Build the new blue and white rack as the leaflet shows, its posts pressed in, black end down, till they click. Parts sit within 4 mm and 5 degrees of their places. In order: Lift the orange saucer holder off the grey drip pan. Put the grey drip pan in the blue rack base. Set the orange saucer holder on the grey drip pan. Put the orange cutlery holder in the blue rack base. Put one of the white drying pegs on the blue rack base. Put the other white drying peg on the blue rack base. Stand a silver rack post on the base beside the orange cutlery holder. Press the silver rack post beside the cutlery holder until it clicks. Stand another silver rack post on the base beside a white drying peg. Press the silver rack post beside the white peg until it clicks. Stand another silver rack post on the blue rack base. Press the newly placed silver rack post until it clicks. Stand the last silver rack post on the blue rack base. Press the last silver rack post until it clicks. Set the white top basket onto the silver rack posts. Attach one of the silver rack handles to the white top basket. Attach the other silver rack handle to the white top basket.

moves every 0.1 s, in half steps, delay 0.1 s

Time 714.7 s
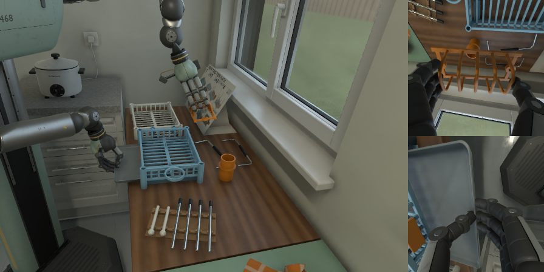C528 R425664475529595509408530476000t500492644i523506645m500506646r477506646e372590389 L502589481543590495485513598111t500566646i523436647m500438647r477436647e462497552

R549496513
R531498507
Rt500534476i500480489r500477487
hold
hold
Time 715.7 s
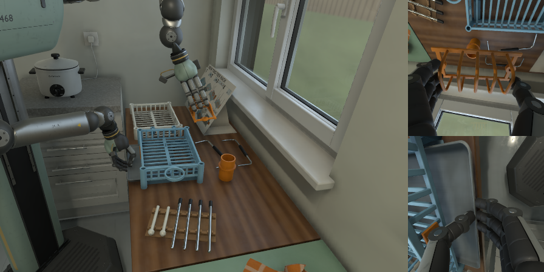C528 R435664477528595509408530476000t500490645i523507646m500507646r477506647e376589395 L502589481543590495485513598111t500566646i523436647m500438647r477436647e462497552

Rt500500499i500501499m500501499
Rt500498500i500503500m500503500r500503500
Rt500493499i500508500m500508500r500509499
Rt500490500i500509501m500509501r500512500
Rt500492500r500509500
Rt500496501r500504501
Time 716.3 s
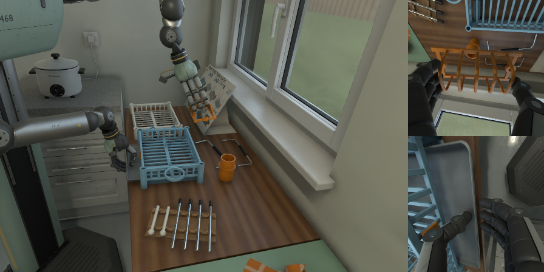C528 R435664477529595509408530476014t500483644i523515646m500515646r477516646e376589395 L502589481543590495485513598111t500566646i523436647m500438647r477436647e462497552

Rm500502500
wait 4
Rt500499500i500502500m500502500r500501500
Rt500497500i500503500m500503500r500503500
R500496500i500503500
hold
R497498499499500498500
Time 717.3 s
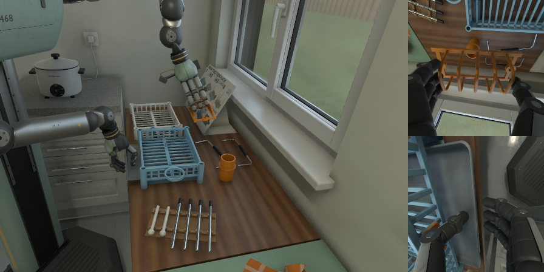C528 R435664477529595509408530476024t500478645i523520646m500520647r477520647e376589395 L502589481543590495485513598111t500566646i523436647m500438647r477436647e462497552

R496498497502500490500t500497500i500503500m500503500r500503500
R495496498505500484500t500499500i500501500m500501500r500501500
R494496497506500481500t500496500i500504500m500504500r500504500
R494496497505500479500t500499500i500501500m500501500r500501500e524490476
R493496499505502479500t500496500i500504500m500504500r500504500
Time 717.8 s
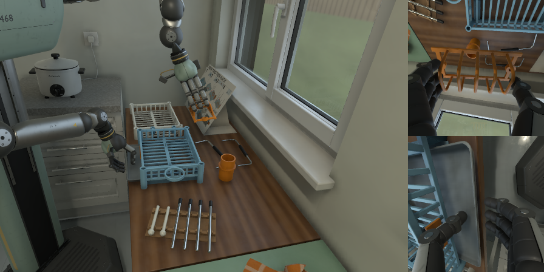C528 R435663477540591511412541477029t500476645i523523646m500523647r477523647e380587390 L502589481543590495485513598111t500566646i523436647m500438647r477436647e462497552

R491494500505500479500t500499500i500501500m500501500r500501500
R492494502505500479500t500496500i500504500m500504500r500504500
R492494502505500479500t500499500i500501500m500501500r500500499
R492494502505500479500t500496500i500504500m500504500r500504500
R491494500505500479500t500499500i500501500m500501500r500501500
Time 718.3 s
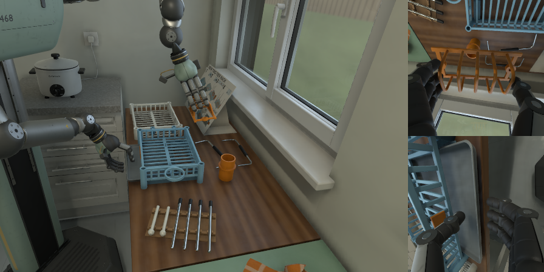C528 R434661478557581515421559480036t500473645i523526647m500526647r477526647e388583387 L502589481543590495485513598111t500566646i523436647m500438647r477436647e462497552

R490494503505500479500t500496500i500504500m500504500r500504500
R492494502505500479500t500499500i500501500m500501500r500501500
R493492504506500477500t500496500i500504500m500504500r500504500e509498531
R495492503505502479500t500499500i500501500m500501500r500501500e492508531
R493492504505502479500t500496500i500504500m500504500r500504500e479512529
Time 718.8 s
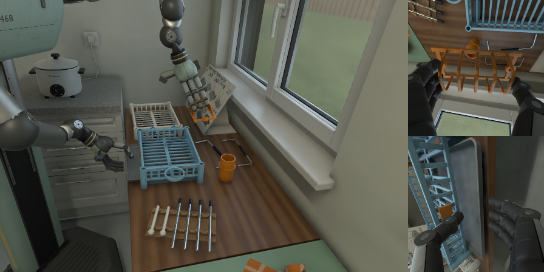C528 R433660479571567519435574483042t500469645i523530647m500530647r477529647e394581392 L502589481543590495485513598111t500566646i523436647m500438647r477436647e462497552

R493492504505500479500t500499500i500501500m500501500r500501500e472514528
R493494504505500479500t500496500i500504500m500504500r500504500e465518525
R493492504505500479500t500493500i500506500m500506500r500506500e460520523
Rt500490500i500509500m500509500r500510500e455520510
R497496499502500495500t500488500i500511500m500511500r500511500e453520495
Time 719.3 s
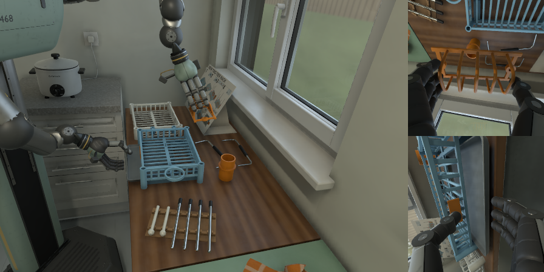C528 R432658480582553521449585487052t500465645i523534647m500534647r477534647e387585399 L502589481543590495485513598111t500566646i523436647m500438647r477436647e462497552

Rt500489500i500510500m500510500r500510500e440524488
R496500497e443520489
R498498501e435520491
Re439518496
Ri500501500r500501500e448514500
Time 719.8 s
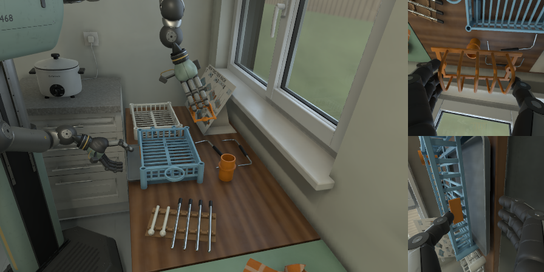C528 R432658480583552521450585487074t500453645i523545647m500545647r477545647e373590397 L502589481543590495485513598111t500566646i523436647m500438647r477436647e462497552

R497496499501500493500t500497500i500504500m500503500r500504500e467508506
R496492502503500485500t500499500i500501500m500501500r500501500e473506517
R492494502504500482500t500496500i500504500m500504500r500504500
R493492504505500484500t500496500i500504500m500504500r500504500
R495492503503500489500
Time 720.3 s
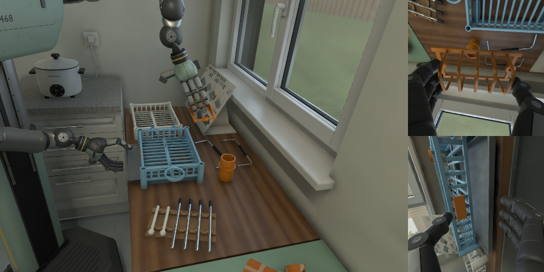C528 R432657481587543522458590489079t500451646i523548647m500548647r477548647e365591399 L502589481543590495485513598111t500566646i523436647m500438647r477436647e462497552

R497492504
R500492500
R502494499
R502496499
hold
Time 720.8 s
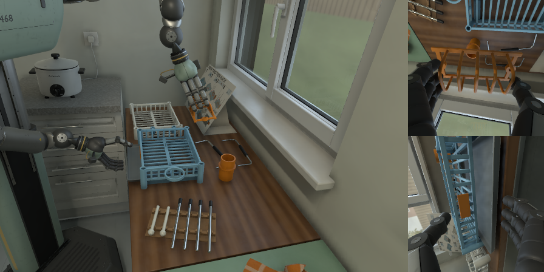C528 R432655481589540522461592489084t500448646i523551647m500550647r477551647e365591401 L502589481543590495485513598111t500566646i523436647m500438647r477436647e462497552

hold
R517496502
R538496507501502502500
R548496511
R548496511
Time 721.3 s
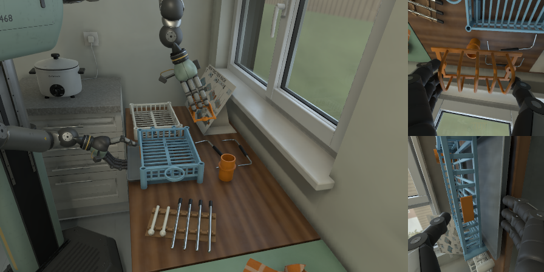C528 R437655483589541522460591490085t500448646i523551647m500551647r477551647e367591402 L502589481543590495485513598111t500566646i523436647m500438647r477436647e462497552

R548494511
R546494510
R528496506
R510498502
R502500499
